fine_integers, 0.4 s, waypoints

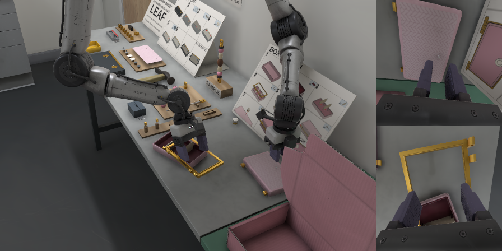R 312 -67 74, 45 9 -89, 19 -98 0, 68. L 452 163 80, 0 0 -100, 8 100 0, 24. Base. Camera 1148 -534 871, -72 38 -59, 47 89 1
31156,-6706,7423,-29979,-2928,-7224,6845,45192,16305,7959,1284,31388,41,2423,0,0,0

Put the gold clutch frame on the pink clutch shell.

23078,-6802,7054,-29211,-5577,-7057,7000,45168,16325,7956,1282,31384,50,2423,-2,-1,0
